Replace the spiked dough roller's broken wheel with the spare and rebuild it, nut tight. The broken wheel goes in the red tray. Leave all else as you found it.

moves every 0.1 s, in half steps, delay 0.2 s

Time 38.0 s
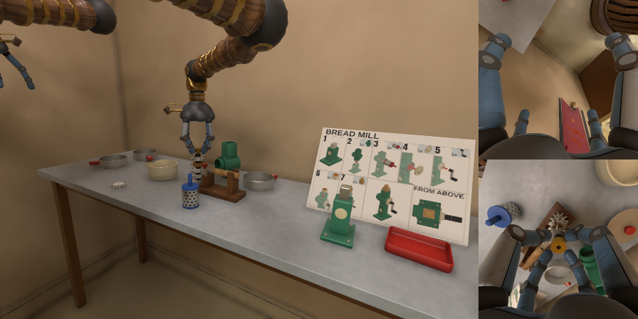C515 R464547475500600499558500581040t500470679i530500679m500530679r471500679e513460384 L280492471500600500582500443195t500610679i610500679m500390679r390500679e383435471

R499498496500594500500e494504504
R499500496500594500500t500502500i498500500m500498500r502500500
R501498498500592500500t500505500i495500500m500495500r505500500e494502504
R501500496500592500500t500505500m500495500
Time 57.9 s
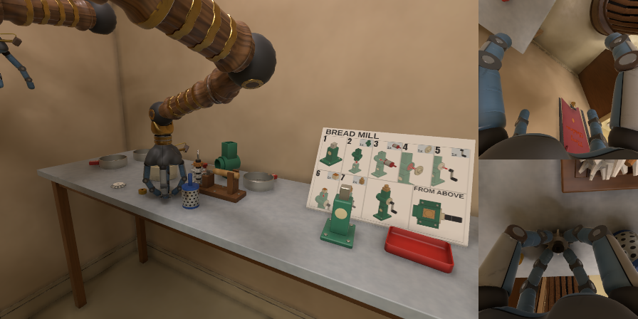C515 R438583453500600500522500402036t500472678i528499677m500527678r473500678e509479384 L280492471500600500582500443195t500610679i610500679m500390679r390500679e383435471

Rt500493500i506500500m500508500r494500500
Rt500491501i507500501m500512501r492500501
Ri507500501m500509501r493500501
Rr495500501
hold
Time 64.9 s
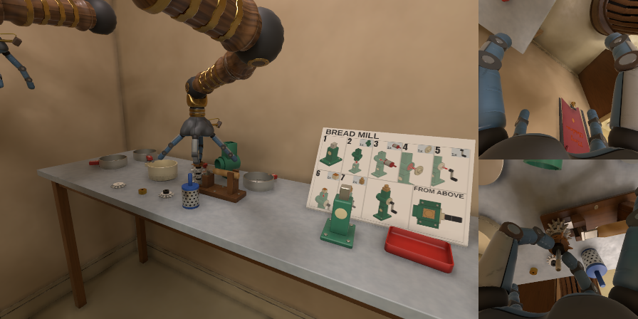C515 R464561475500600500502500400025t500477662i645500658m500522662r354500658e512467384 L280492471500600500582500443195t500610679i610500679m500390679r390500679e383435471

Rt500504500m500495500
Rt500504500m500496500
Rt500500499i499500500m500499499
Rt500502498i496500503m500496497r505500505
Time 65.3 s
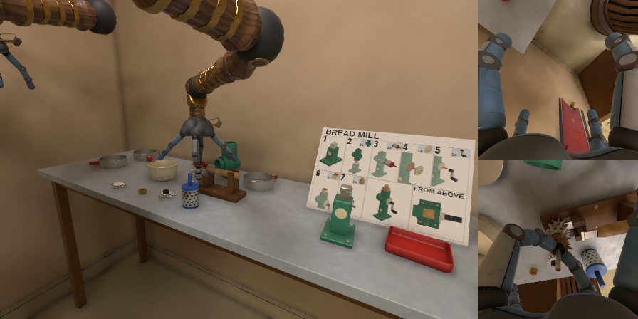C515 R464561475500600500502500400018t500481663i646500657m500519663r354500658e512467384 L280492471500600500582500443195t500610679i610500679m500390679r390500679e383435471

Ri493500506r508500506
Rt500503499i492500506
Rt500503499i492500506r509500507
Ri492500506r504500503
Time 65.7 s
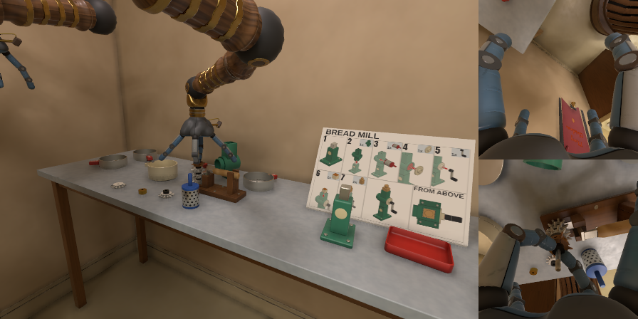C515 R464561475500600500502500400017t500482662i642500661m500518662r360500663e512467384 L280492471500600500582500443195t500610679i610500679m500390679r390500679e383435471

Ri492500505
Ri492500505r499500499
Ri492500505
Ri493500504
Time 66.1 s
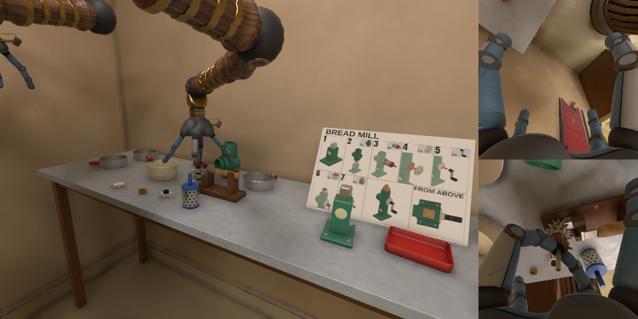C515 R464561475500600500502500400017t500482662i631500668m500518662r369500670e512467384 L280492471500600500582500443195t500610679i610500679m500390679r390500679e383435471

Ri494500504
R501496498
R501484498
R499468496
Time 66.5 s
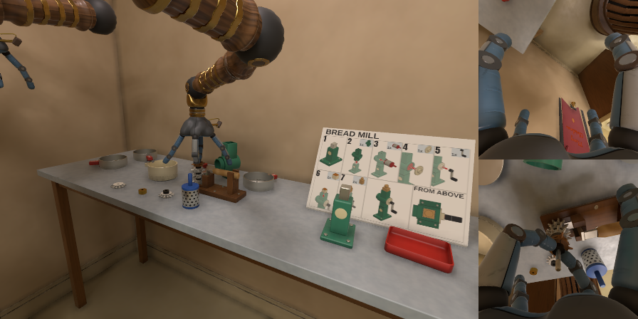C515 R464561475500600500502500400017t500482662i624500673m500518662r372500672e512467384 L280492471500600500582500443195t500610679i610500679m500390679r390500679e383435471

R499454496e498474506
R499444496
R501442498
R495452496
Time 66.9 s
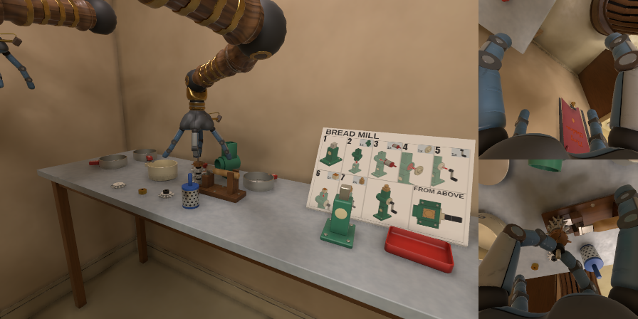C515 R464553475500600500502500400017t500482662i622500674m500518662r373500672e513464384 L280492471500600500582500443195t500610679i610500679m500390679r390500679e383435471

R478466489
R457478482e488488511
R430490475e477494520
R409496471e469502526
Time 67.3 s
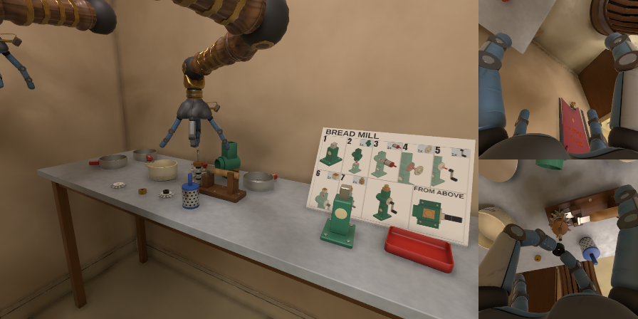C515 R462545474500600500502500400017t500482662i622500674m500518662r373500672e513459384 L280492471500600500582500443195t500610679i610500679m500390679r390500679e383435471

R396504471e461506530
R390510475e450510537
R388514483e438512543
R387520487e432518543
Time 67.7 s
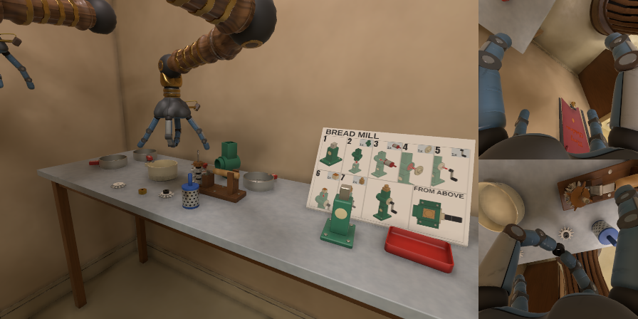C515 R440544469500600500502500400017t500482662i622500674m500518662r373500672e508458388 L280492471500600500582500443195t500610679i610500679m500390679r390500679e383434471

R389524494500500500500e426522541
R389532500e415528542
R392538509e410532538
R397544513e404532536
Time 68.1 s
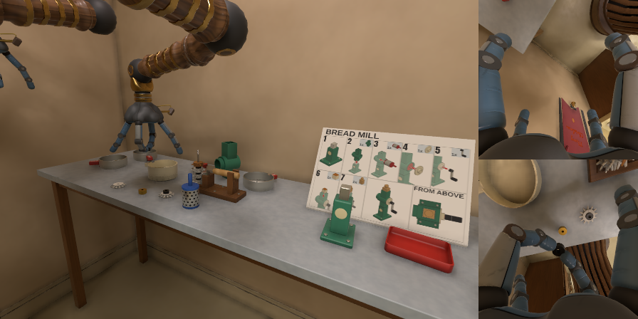C515 R418549467500600500502500400017t500482662i622500674m500518662r373500672e493460397 L280492471500600500582500443195t500610679i610500679m500390679r390500679e383435471

R405554516e407540527
R414562519e410544519
R434568515e422542513
R457564509
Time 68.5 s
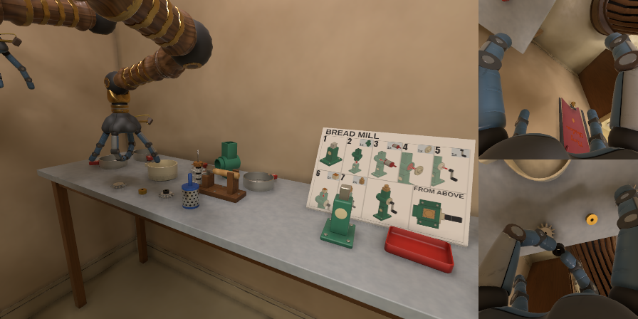C515 R392561471501600499502499400017t500482662i622500674m500518662r373500672e473467405 L280492471500600500582500443195t500610679i610500679m500390679r390500679e383435470

R482548505
R496532499
R501514498
hold
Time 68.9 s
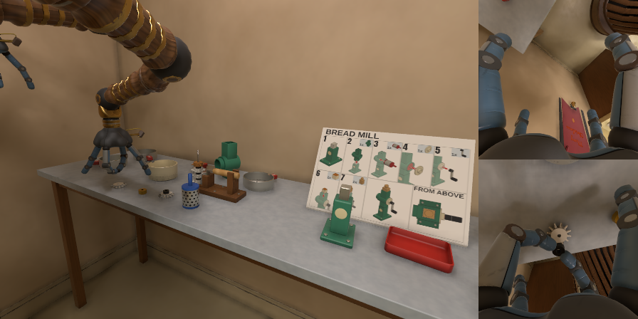C515 R384574474501600499502499400017t500482662i622500674m500518662r373500672e460476407 L280492471500600500582500443195t500610679i610500679m500390679r390500679e383435470

hold
R501500496t500503498i499500500m499497499
R502508494
R502520494
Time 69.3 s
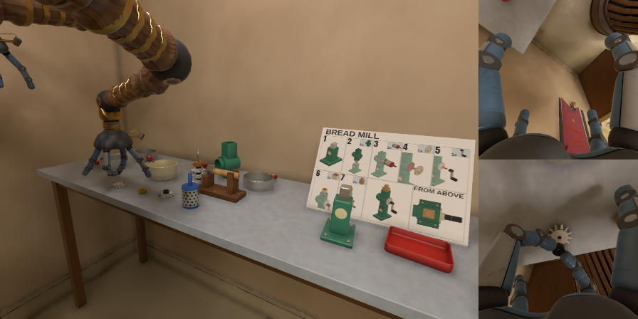C515 R383575474500600500502500400017t500482662i622500674m500518662r373500672e459477407 L280492471500600500582500443195t500610679i610500679m500390679r390500679e383435470

R500530494
R500534494
R500532494e486516498
R501524496r497500498
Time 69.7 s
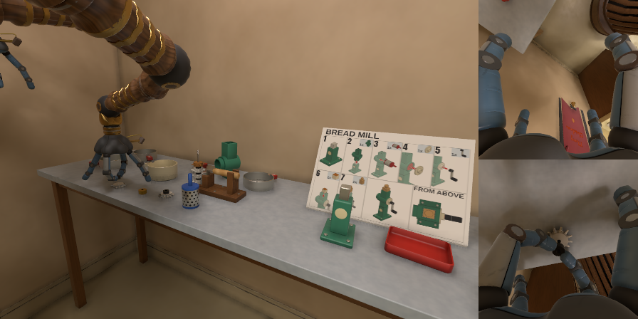C515 R383581473500600500502500400017t500482662i621500674m500519663r373500672e459480407 L280492471500600500582500443195t500610679i610500679m500390679r390500679e383435470

R501510498t500501499m500499499r499500499
Rt500499500m500501500r499500500
Rt500498500m500502500
Rt500498500m500502500
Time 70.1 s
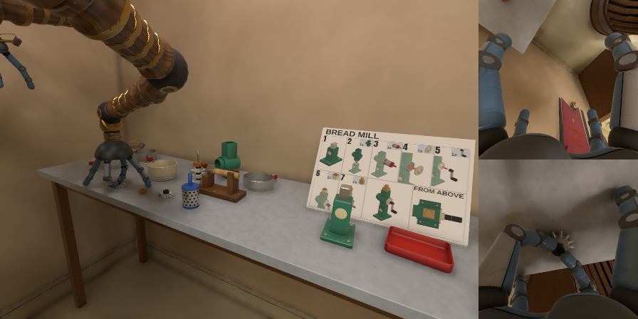C515 R383585473500600500502500400017t500482662i621500674m500519663r374500673e457482406 L280492471500600500582500443195t500610679i610500679m500390679r390500679e383435470

Rt500497500m500503500r499500499
R501498496t500494500i504500498m500506500r497500498
Rt500492500i514500492m500508500r489500493
Ri516500490r486500490
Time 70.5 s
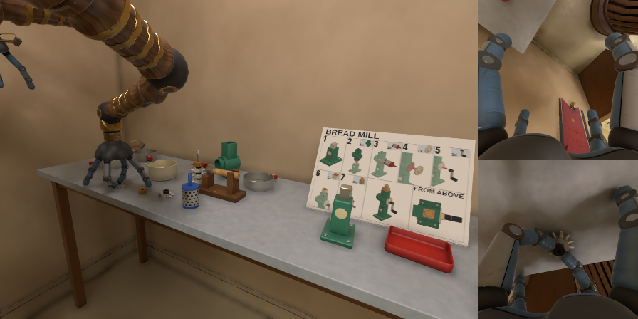C515 R383585473500600500502500400023t500479662i621500674m500522663r373500672e457482406 L280492471500600500582500443195t500610679i610500679m500390679r390500679e383435470

Ri516500489r487500490
Ri513500490r491500492
Rr495500495
Rt500499501i506500495r495500496
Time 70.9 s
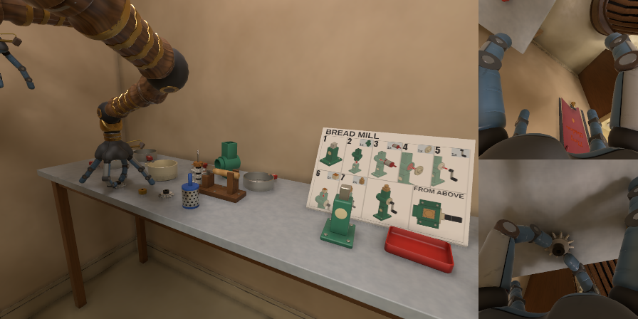C515 R383585473500600500502500400037t500472662i638500664m500529663r359500662e458482406 L280492471500600500582500443195t500610679i610500679m500390679r390500679e383435470

Rr495500496
hold
R501496498r496500496
R501482498r498500498
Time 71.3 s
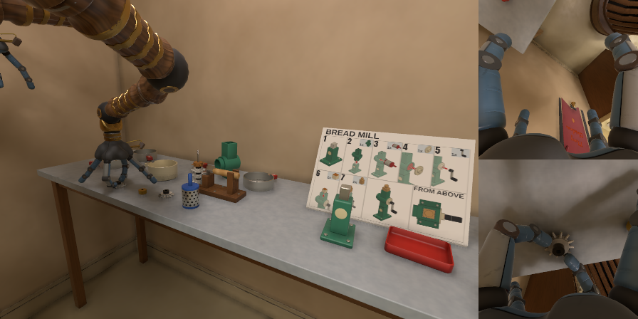C515 R383585473500600500502500400038t500471663i645500658m500529663r357500660e457482406 L280492471500600500582500443195t500610679i610500679m500390679r390500679e383435470

R501466496
R501450496
R501440496
R499444497e503472505
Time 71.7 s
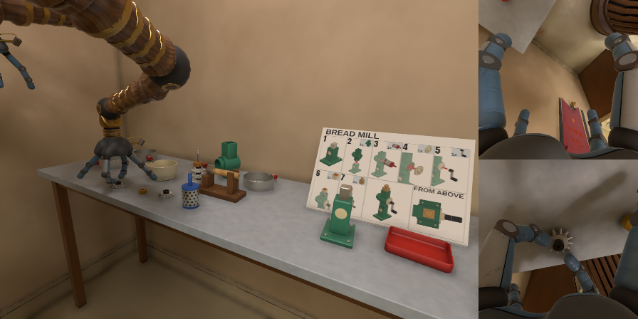C515 R383582473500600500502500400038t500471663i646500658m500529663r354500658e459480406 L280492471500600500582500443195t500610679i610500679m500390679r390500679e383435470

R501460498e498474506
R499480496e495490503
R501492498
hold
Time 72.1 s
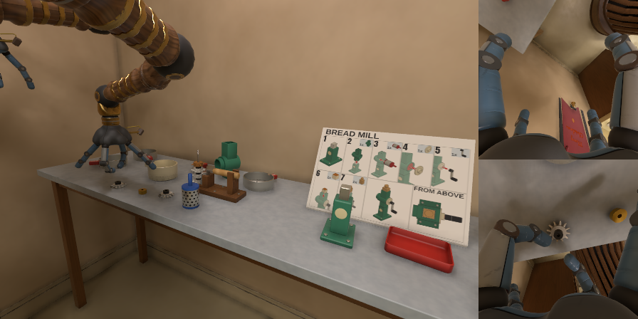C515 R383570473500600500502500400038t500471663i646500658m500529663r354500658e461474407 L280492471500600500582500443195t500610679i610500679m500390679r390500679e383435470

hold
hold
Rt500490507i495500504m500510507r505500504
Rt500469516i484500512m500535518r516500512
Rt500444518i472500518m500556518r528500518
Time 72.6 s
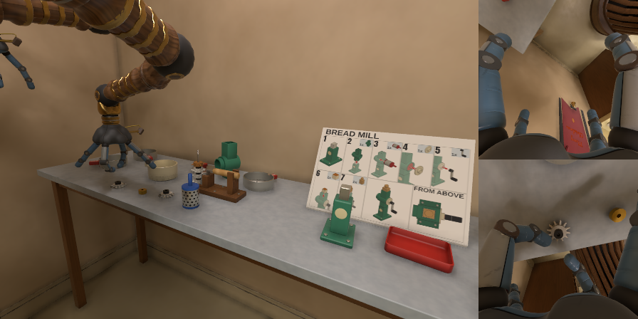C515 R383570473500600500502500400038t500471663i646500658m500529663r354500658e461474407 L280492471500600500582500443195t500610679i610500679m500390679r390500679e383435470

Rt500434509i470500517m500568509r531500517
Rt500455501i478500511m500549500
Rt500472496m500529496
hold
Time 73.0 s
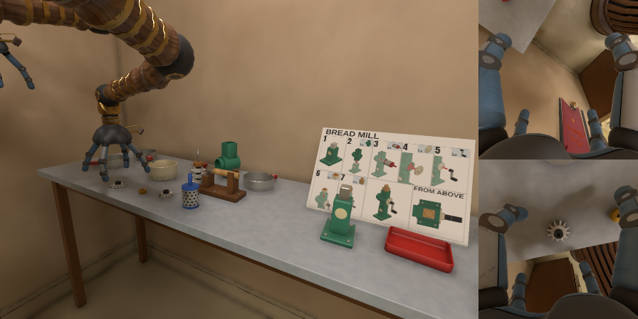C515 R383570473500600500502500400143t500418683i622500674m500581683r379500674e461474407 L280492471500600500582500443195t500610679i610500679m500390679r390500679e383435470

hold
R514488496t500505499i496500500m500498499r504500500
R530478497500502500500t500514500i491500500m500492500r509500500
R551468499500504500500i488500500m500488500r513500500
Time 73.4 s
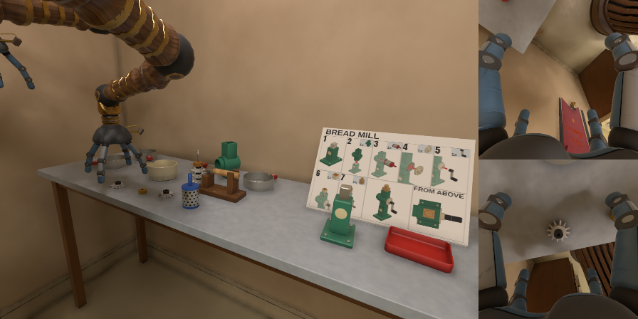C515 R384570473500600500502500400195t500390679i610500679m500609679r390500679e461474407 L280492471500600500582500443195t500610679i610500679m500390679r390500679e383435470

R565462500500504500500t500509500i489500500m500488500r512500500
R575458501499506502500t500505500i489500500m500489500r512500500e556476489
R576458499499508502500t500504500i489500500m500489500r512500500
R576458499500508500500t500504500i489500500m500489500r512500500
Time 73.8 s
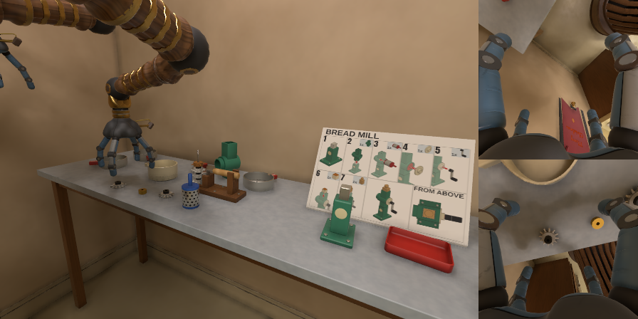C515 R394564473500600500500500400173t500404679i598500679m500597679r403500679e471471405 L280492471500600500582500443195t500610679i610500679m500390679r390500679e383435470

R578460500498508499500t500505500i489500500m500489500r512500500
R578462500498510499500t500507500i489500500m500489500r512500500e548478482
R578464500500510500500t500508500i489500500m500489500r512500500e548476480
R580464500500508500500t500509500i489500500m500489500r512500500
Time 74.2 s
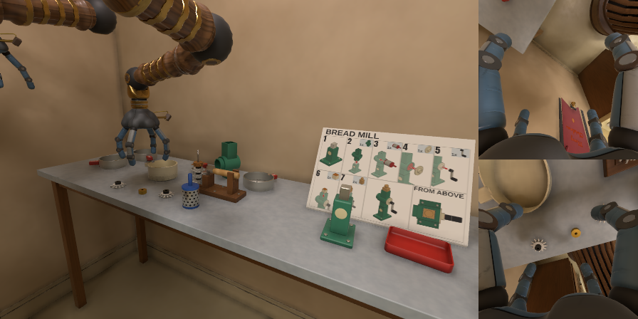C515 R413554473499600500492500400152t500411679i584500679m500583679r418500679e485465401 L280492471500600500582500443195t500610679i610500679m500390679r390500679e383435470

R580466500498508499500t500509500i488500500m500488500r512500500
R580466500498508499500t500509500i488500500m500488500r512500500
R580468500501508498500t500509500i488500500m500488500r512500500e536482480
R582472499501510498500t500509500i488500500m500488500r512500500e536480478
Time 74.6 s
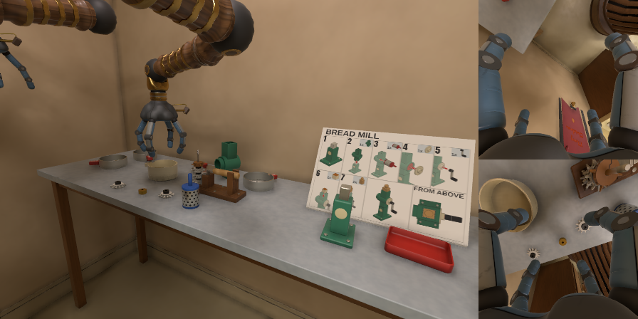C515 R431547474499600500486500401128t500422679i570500679m500569679r433500679e497461395 L280492471500600500582500443195t500610679i610500679m500390679r390500679e383435471

R584474500500510500500t500511500i488500500m500488500r512500500e538488474
R586478500500508500500t500512500i488500500m500488500r512500500e536494474
R584484500500506500500t500512500i487500500m500487500r512500500e530494478
R570502499t500512500i487500500m500487500r512500500
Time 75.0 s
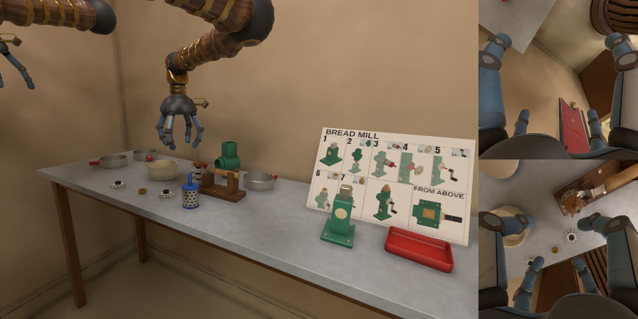C515 R447541475500600500479500402105t500432679i558500679m500557679r445500679e507457389 L280492471500600500582500443195t500610679i610500679m500390679r390500679e383435471

R554516501498502499500t500513500i487500500m500487500r512500500
R532536500t500513500i488500500m500489500r506500500
R509554497t500513500i494500500m500494500r505500500
R501562496t500513500i495500500m500496500r504500500e491536503
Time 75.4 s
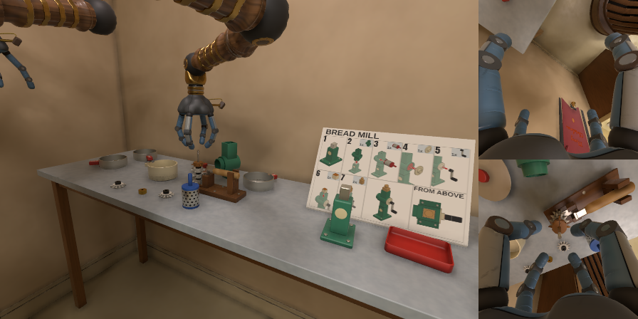C515 R464542475499600500476499403071t500450679i541500679m500540679r460500679e513457384 L280492471500600500582500443195t500610679i610500679m500390679r390500679e383435470

R499562496503500499500t500502499i495500498m500495498r505500499e491530503
R499552496t500504498i490500497m500491497r510500497e490528505
R499540496t500501500i499500500m500499500r501500500e490526505
R501518498t500506499i497500499m500497499r503500499
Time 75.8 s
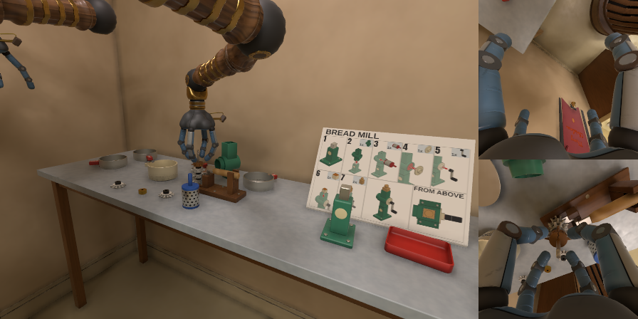C515 R464556475500600500476500403053t500461679i534500679m500534679r465500679e512464384 L280492471500600500582500443195t500610679i610500679m500390679r390500679e383434471

Rt500507498i494500497m500494497r506500497
Rt500502501i503500501m500503501r497500501
Ri501500502m500501502r499500502
Rt500501502i505500503m500500503r499500503
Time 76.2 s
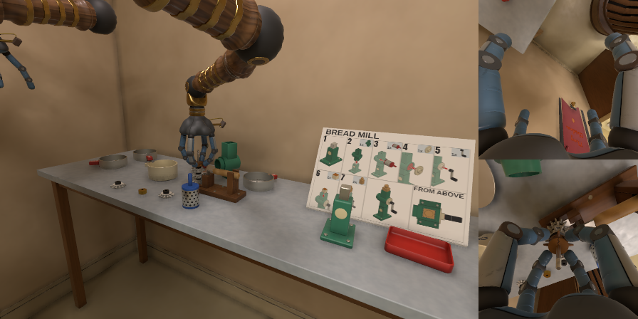C515 R464560475500600500476500403041t500467677i528500676m500528676r471500676e512467384 L280492471500600500582500443195t500610679i610500679m500390679r390500679e383435471

Rt500505500i502500501m500497501r503500501
Rt500506500m500495500r505500500
Rt500505500m500494500r506500500
Rt500505500m500494500r505500500
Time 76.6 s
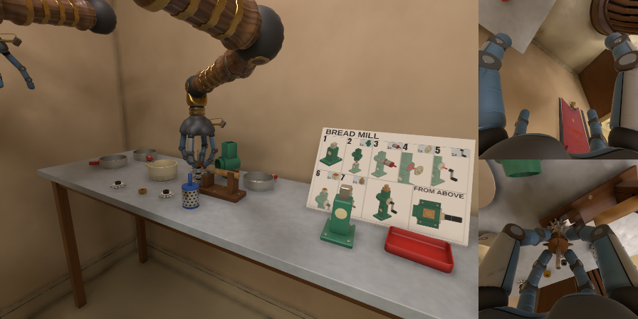C515 R464560475500600500476500403040t500469679i533500679m500529679r470500679e512467384 L280492471500600500582500443195t500610679i610500679m500390679r390500679e383435471

Rt500502499i496500499m500496498r503500498
Rt500506497i491500497m499491495r508500496
Rt500509495i487500494m499486492r512500493
Rt500510495i489500495r512500494
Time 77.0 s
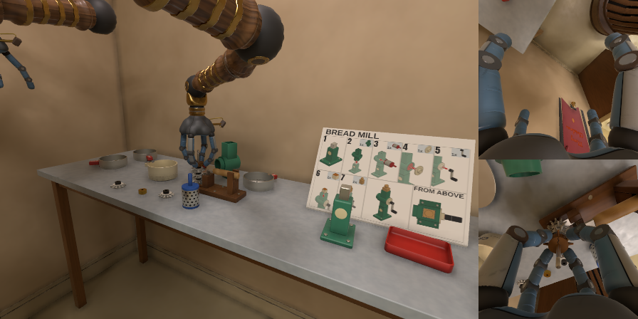C515 R464560475500600500476500403036t500471680i532500679m501527680r473500679e512466384 L280492471500600500582500443195t500610679i610500679m500390679r390500679e383435471

Rt500508496i493500497m499489494r510500495
Rt500506497i496500499m499491496r507500497
hold
Rm498491496
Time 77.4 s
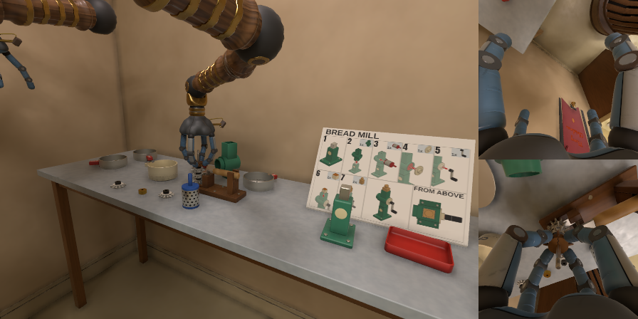C515 R464560475500600500476500403034t500472679i528500677m501526679r474500678e512467384 L280492471500600500582500443195t500610679i610500679m500390679r390500679e383435471

Ri495500498
R501496496
R501482496
R501466498
R501450498
